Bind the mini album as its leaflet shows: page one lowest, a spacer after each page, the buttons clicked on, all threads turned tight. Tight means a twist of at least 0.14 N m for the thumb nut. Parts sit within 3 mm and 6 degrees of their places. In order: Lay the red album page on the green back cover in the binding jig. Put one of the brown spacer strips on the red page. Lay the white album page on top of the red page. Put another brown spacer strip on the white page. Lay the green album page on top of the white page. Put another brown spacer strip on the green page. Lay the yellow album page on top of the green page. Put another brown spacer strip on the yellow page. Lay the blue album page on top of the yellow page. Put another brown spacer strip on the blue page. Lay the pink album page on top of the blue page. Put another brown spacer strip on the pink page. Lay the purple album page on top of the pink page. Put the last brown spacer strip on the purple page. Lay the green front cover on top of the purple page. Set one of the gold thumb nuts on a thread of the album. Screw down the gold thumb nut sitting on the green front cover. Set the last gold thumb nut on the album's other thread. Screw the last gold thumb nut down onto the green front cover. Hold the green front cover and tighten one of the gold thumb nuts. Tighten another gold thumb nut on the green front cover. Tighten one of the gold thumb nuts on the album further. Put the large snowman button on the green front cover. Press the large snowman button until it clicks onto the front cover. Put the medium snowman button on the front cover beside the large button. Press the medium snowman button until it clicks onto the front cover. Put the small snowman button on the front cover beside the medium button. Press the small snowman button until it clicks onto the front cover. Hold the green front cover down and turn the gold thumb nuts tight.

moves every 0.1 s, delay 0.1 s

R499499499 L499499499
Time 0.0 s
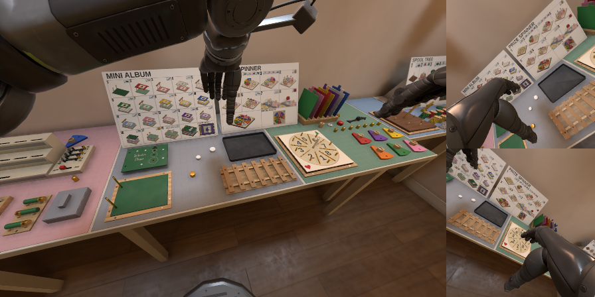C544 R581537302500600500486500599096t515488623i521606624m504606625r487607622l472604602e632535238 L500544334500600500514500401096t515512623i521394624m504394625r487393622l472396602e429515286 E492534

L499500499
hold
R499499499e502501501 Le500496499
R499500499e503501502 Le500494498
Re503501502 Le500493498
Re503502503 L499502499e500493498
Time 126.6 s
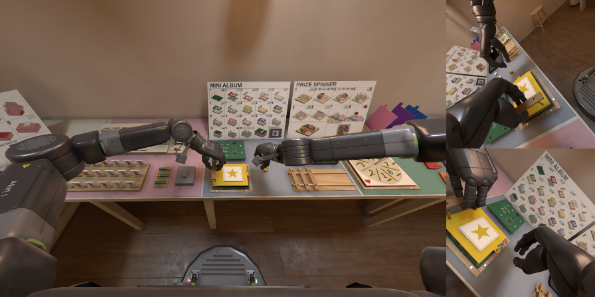C548 R536625339500600500473500596009t515535625i524559625m507559625r490540566l479539559e610542292 L488629339500600500400500500015t515470624i524440625m507440625r490458558l478459553e399568302 E500547

L500503500500501499500t500495499
L501503500500502499500t500494499r500500501
L501503500500502499500t500493499
L501503499l500499499
L500503499500501499500t500494499
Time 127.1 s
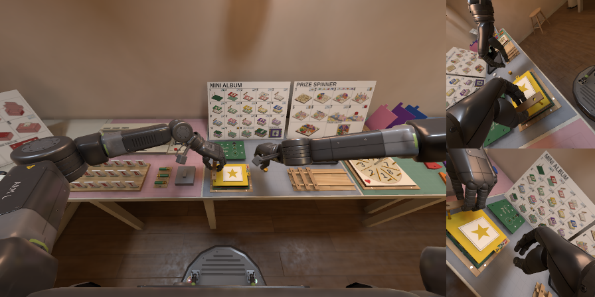C548 R536625339500600500473500596009t515535625i524559625m507559625r490540566l479539559e610542291 L489631339502600500400502502015t515469625i524439625m507440626r490459560l479460554e399570302 E500547

L500503499t500496499l500499500
L500502499t500497499i499501500m500503499r500500501l500501501
L500502499m500502499l500501502
L499503499t500497499r500501502
L499503499i500501500r500501502l501500502
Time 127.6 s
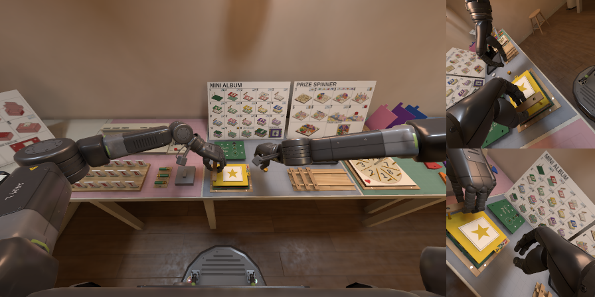C548 R536625339500600500473500596009t515535625i524559625m507559625r490540566l479539559e610542292 L489633339502600500400502503015t515470625i523439626m507440625r490459561l478460555e400572302 E500547

L500502500t500498499r500501502
Lr500500502l501500502
L500499499t500497499
Lt501494499i500502499m499503499
L499499499t501491498i500504499m499504499r500499498l500500498
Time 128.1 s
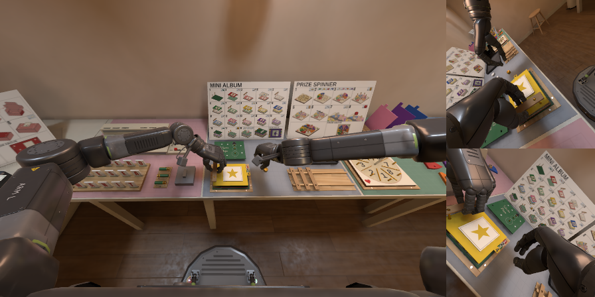C548 R536625339500600500473500596009t515535625i524559625m507559625r490540566l479539559e610542292 L489634339502600500400502503016t515470624i524439626m507440625r490459564l479460558e400572302 E500547

L499502499500500499500t501490498m500505498r500500497
L500506499499500498500i499504499
L500509499498500497500t500493498i499503499m500504498r500500497l500499498
L500510499498500496500t500495498l500499498
L500509499499499496500t500496499i500502499m499503499r500499498
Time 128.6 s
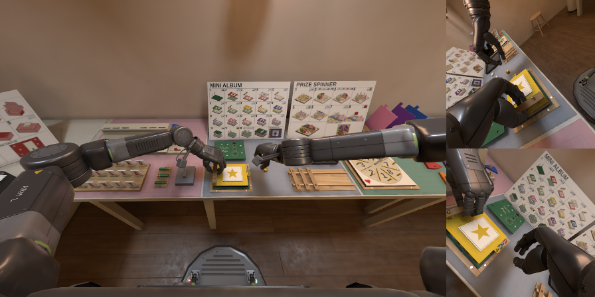C548 R536625339500600500473500596009t515535625i524559625m507559625r490540566l479539559e610542292 L489637339506600498400506503014t515469624i524440626m507440625r490459560l479460555e400574301 E500547

L500507499t500496499m500502499r500499500e500503499
L499503499500500500500t500492498m500503499r500500501l501500501
Lt501490497i499503499m500504498r499500500l501500500
Lt501489497r499499498l500500498
Li499504499m500505498r500499497
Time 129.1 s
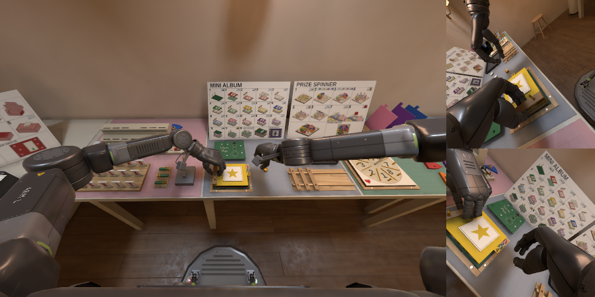C548 R536625339500600500473500596009t515535625i524559625m507559625r490540566l479539559e610542292 L489640339508600497400508502014t515469624i524440625m506440625r490459560l479459554e400576300 E500547

Lt501489497i499505499m500506498
R508496501502495499500i499499500 Lt500494499i500503499m500503499r500501500
R523490505505487497500e523504476 Lt500501500i500500499m499500500r500501502l500500501
R534485508507482496500e531508464 Li500499500m500499500
R538484509508480495500e529507462 L501499499t500501500i500498500m500498500
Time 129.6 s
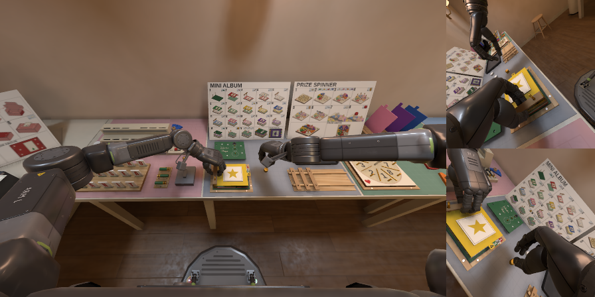C548 R545622341503600507458495591009t515535625i523558625m507559625r490540566l479539559e618544282 L489640339508600497400508502016t515471624i524439625m506439626r490459559l478459553e400577300 E500547

R538485509508479495500e523502464 L500493499t500502500i500497501m500497500
R536484509507479495500e519500467 L500482500t500503500i500497500m500497500
R535484509507480495500e514499471 L498476499t500504500i500496500m500496500
R533485508507482495500e510498477 L497476497t500502500i500496500m500495500r500500502l501501502
R531487508507482495500 L494477495r500502503l501502503
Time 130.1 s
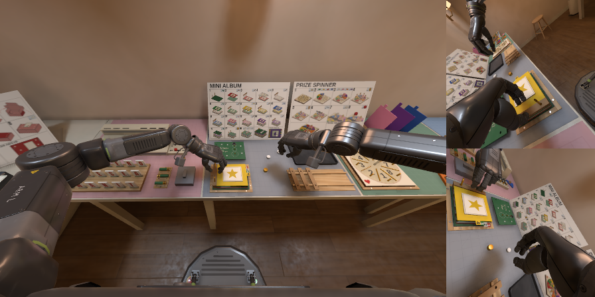C548 R564614347507597522428490568009t515535625i523558625m507559625r490540566l479539559e628544266 L489632338508600497400508502025t514474624i524434625m507434625r490459559l478460553e398572301 E500547

R530486508507482495500 L485477490r500502503
R530487507507483495500e508513484 L476480483500500501500r500501503l501501503
R531486507507482495500e507516486 L469481478501500502500l500500502
R535485508507480495500 L463481474501500502500r500500502l500500502
R537484509508479495500 L460482472500500502500r500500502l500500502
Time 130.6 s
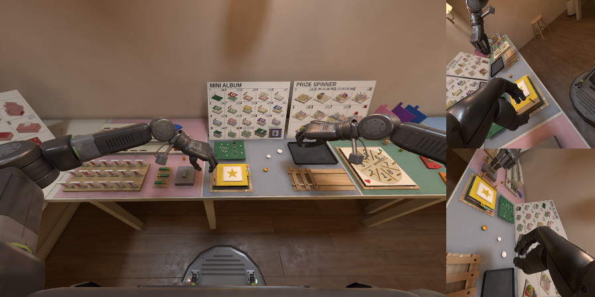C548 R582607353505593537408490539009t515535625i523558625m507559625r490540566l479539559e631548258 L475621329506600499400506502027t514474624i524433626m506432625r490460564l479461558e384565291 E500547

R537484509508478495500 L459481472500500502500
R536484509508479495500 L460481472500500503500e470483464
R536484510508480495500 L460481471500500503500r500499501
R525488507506485496500 L459482471500500502500
R510495502 L460483472500500502500
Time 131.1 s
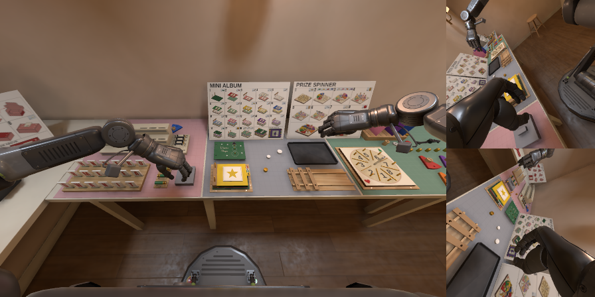C548 R601599358496587550400494503009t515535625i523558625m507559625r490540566l479539559e630550261 L454611314501600500400501501027t514474624i524433626m506432625r490460566l479461559e368558270 E500547

L471487481
R499499500 L488494492
hold
hold
hold
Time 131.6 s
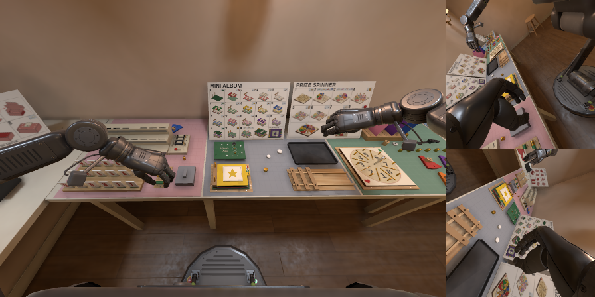C548 R601599359496587550400495502009t515535625i523558625m507559625r490540566l479539559e630550261 L446608310500600500400500501027t514474624i524433626m506432625r490460566l479461559e364556262 E500547

hold
hold
hold
R499499500
R499499500
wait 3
B501496500
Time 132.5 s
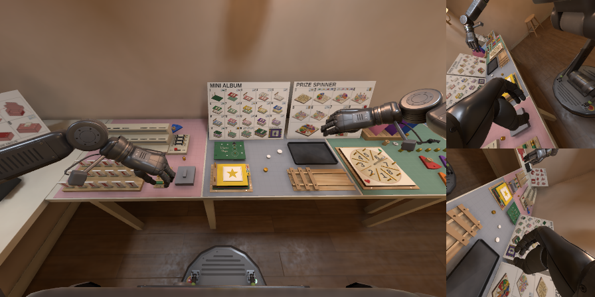C548 R601599359497587550400495502009t515535625i523558625m507559625r490540566l479539559e630550262 L446608310500600500400500501027t514474624i524433626m506432625r490460566l479461559e365556262 E500547

B502490500
B503483500
B504477500
B505472501
B506466501
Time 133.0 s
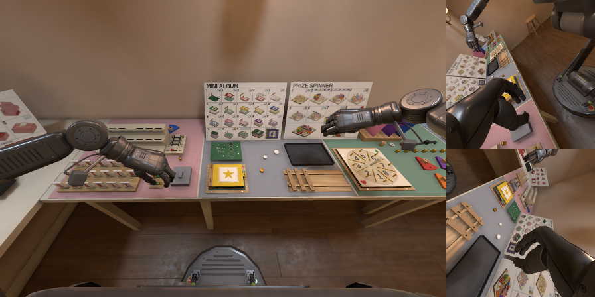C548 R602599359497587550400495502009t515535625i523558625m507559625r490540566l479539559e631550262 L447608310500600500400500501027t514474624i524433626m506432625r490460566l479461559e366556263 E500547

B507460501
B508456501
B508452501
B509447500
B510444500
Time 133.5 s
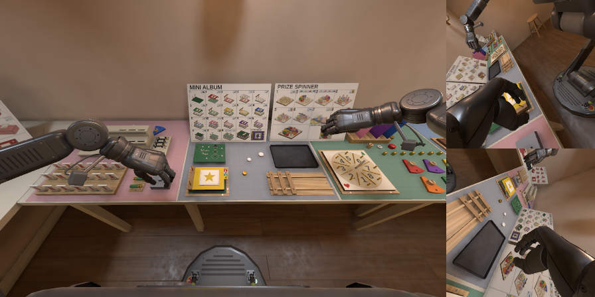C548 R601599359497587550400495502009t515535625i523558625m507559625r490540566l479539559e634550262 L447608310500600500400500501027t514474624i524433626m506432625r490460566l479461559e368556263 E500547

B511441501
B511439501
B511436501
B512434501
B512434501
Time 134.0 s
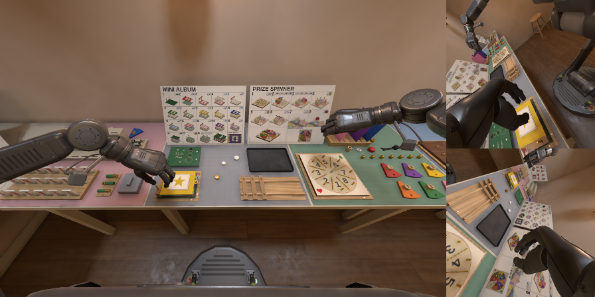C548 R601599359497587550400495502009t515535625i523558625m507559625r490540566l479539559e631550261 L447608310500600500400500501027t514474624i524433626m506432625r490460566l479461559e365556262 E500547

B512433501
B512434501
B512435501
B511437501
B510440501
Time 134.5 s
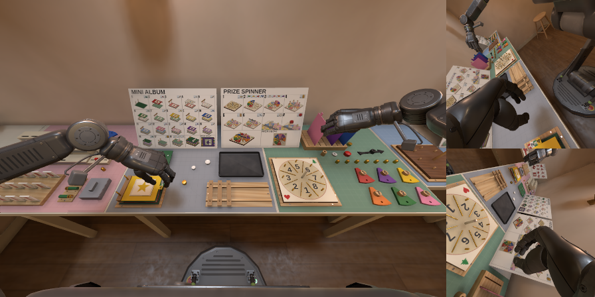C548 R601599359497587550400495502009t515535625i523558625m507559625r490540566l479539559e630550262 L446608310500600500400500501027t514474624i524433626m506432625r490460566l479461559e364556262 E500547

B510441501
B510445501
B510449501
B509452501
B507457501
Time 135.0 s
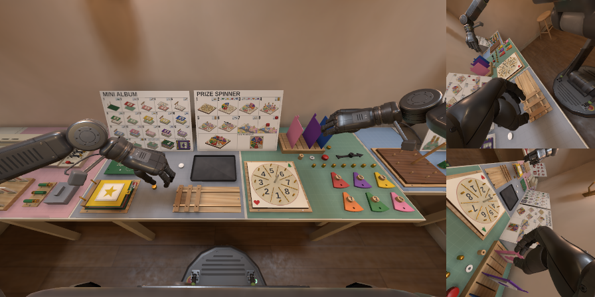C548 R601599359496587550400495502009t515535625i523558625m507559625r490540566l479539559e632550262 L446608310500600500400500501027t514474624i524433626m506432625r490460566l479461559e366556263 E500547

B507462501
B506468500
B505474500
B503480500
B502486501
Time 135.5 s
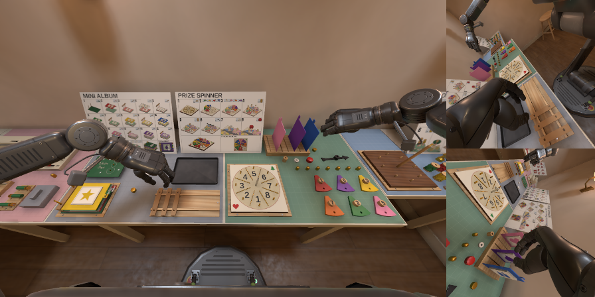C548 R601599359496587550400495502009t515535625i523558625m507559625r490540566l479539559e629550261 L446608310500600500400500501027t514474624i524433626m506432625r490460566l479461559e364556262 E500547

B501492500
hold
hold
hold
hold
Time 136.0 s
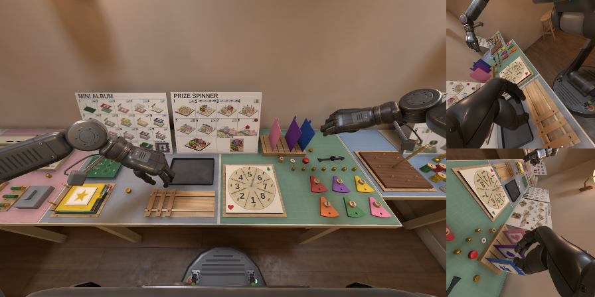C548 R601599359497587550400495502009t515535625i523558625m507559625r490540566l479539559e630550262 L446608310500600500400500501027t514474624i524433626m506432625r490460566l479461559e364556262 E500547

hold
hold
hold
hold
R499499519 L499520499
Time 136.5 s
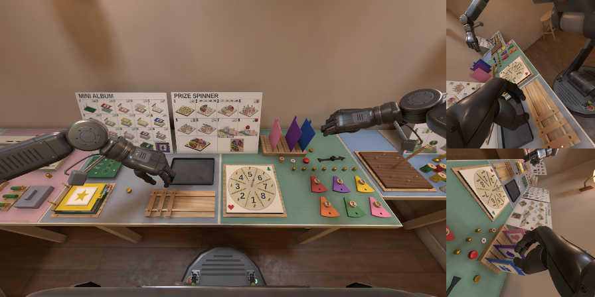C548 R601599359497587550400495502009t515535625i523558625m507559625r490540566l479539559e630550262 L446608310500600500400500501027t514474624i524433626m506432625r490460566l479461559e364556262 E500547

R498500538 L499540499
R497502547 L498549500
R498503545 L498548501
R498507534501499499500 L498548499
R498511521 L499543498
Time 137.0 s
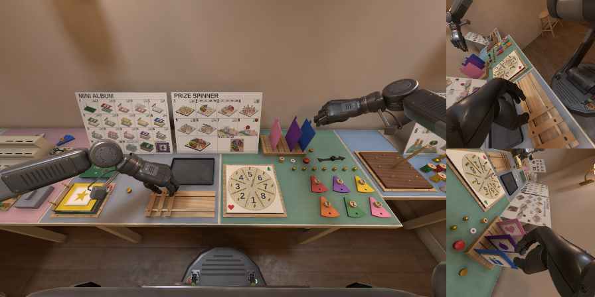C548 R601601378496587550400494501009t515535625i523558625m507559625r490540566l479539559e618552283 L446630309500600500400500502027t514474624i524433626m506432625r490460566l479461559e366564264 E500547

R499508509 L499526497
L500508498e501500502
R501499498500501500500
hold
hold
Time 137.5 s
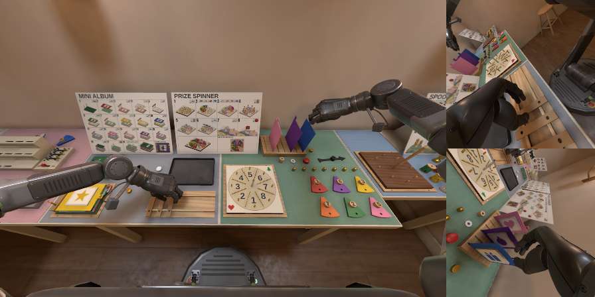C548 R601604383496586550400495501009t515535625i523558625m507559625r490540566l479539559e616553286 L446640309500600500400500502027t514474624i524433626m506432625r490460566l479461559e367566265 E500547

R499498500
hold
R499501499 L499503499
R499506500500499499500 L500510498
R498509501 L500512498
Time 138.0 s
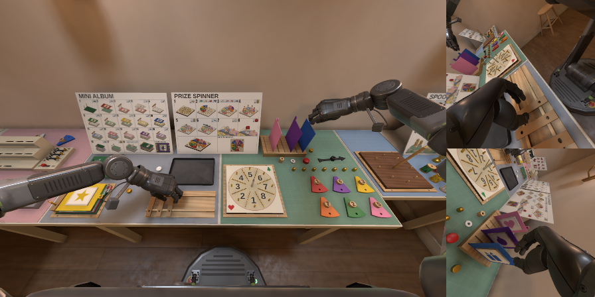C548 R600604383497587550400495501009t515535625i523558625m507559625r490540566l479539559e616554287 L446640309500600500400500502027t514474624i524433626m506432625r490460566l479461559e367566265 E500547

R497510501501499499500 L500510500
R498510500501499499500 L500508500
R499508499 L500507499
R499506499 L499504499
R499506499
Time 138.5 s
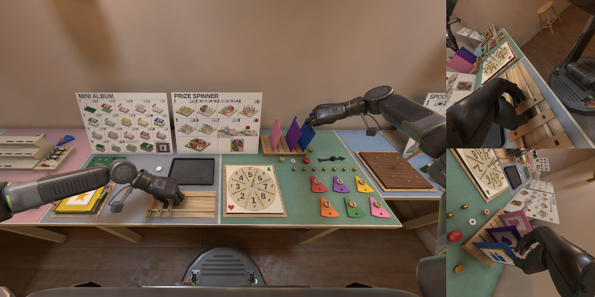C548 R600610383497586550400497500009t515535625i523558625m507559625r490540566l479539559e615557288 L446647309500600500400500502027t514474624i524433626m506432625r490460566l479461559e368569266 E500547

R499507499
R499507499e500508499
R500505499e500508499
hold
hold
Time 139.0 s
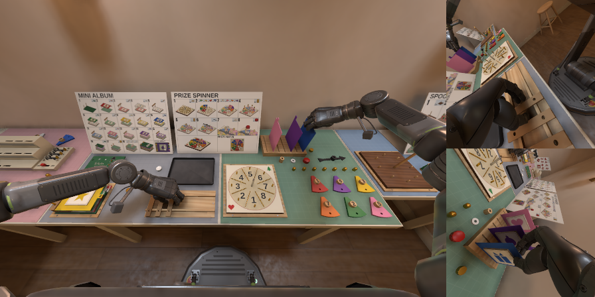C548 R600614383497586550400497500009t515535625i523558625m507559625r490540566l479539559e614559288 L446646309500600500400500502027t514474624i524433626m506432625r490460566l479461559e368568266 E500547

hold
Rt500503500i500497500m499497500 Lt501497500i500503500m500503500
Rt500506500i500495500m499495500 L500500499t501495500i500505500m500505500
Ri500495500m500495500 Li500506500m500505500
Rt500506500i500494500m500495500 Lt500496500m500505500
Rt501504499i500498499m500498499 Lm500502499
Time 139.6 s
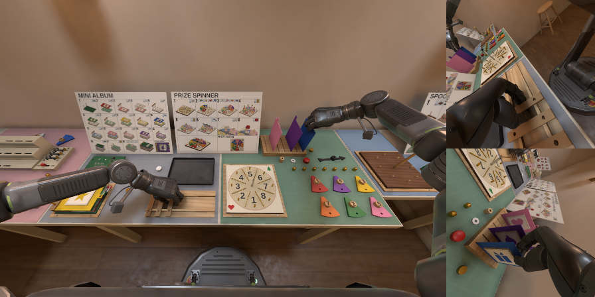C548 R600614383497586550400497500000t515539625i524554626m506554626r490540566l479539559e614559288 L446646309500600500400500502018t515470624i524438626m506437626r490460566l479461559e368569266 E500547

Rt501510496i499496498m500496498r500500498l500500499 Lt500493498i499504498m500504498r500500498l500499499
Rt502516493i498494496m499494496r500500497l501500497 Lt501487496i499507498m499506497r500500497l501500497
Rt502516493i498492496 Lt501485495
Rt502516494i498491497m499493496r500500497l501501497 Li499507498m500507498r500500497l501499497
Rr500500497l500500498 Li499508498r500500497l501500497
